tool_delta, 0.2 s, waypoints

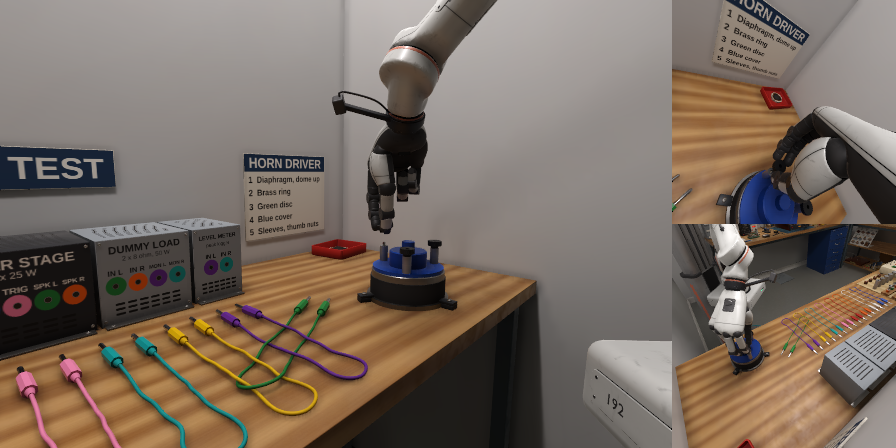R 94 98 725, 1 100 0, -3 0 100, 17, tips 21 46 176, 34 84 178, 9 85 177, -14 60 80, -31 59 73. Base. Camera 1038, 0 14 99, 100 0 0

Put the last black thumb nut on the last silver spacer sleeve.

R499497515501501498486t502509498i499494498m500498499r499500500l501500500 B500500500
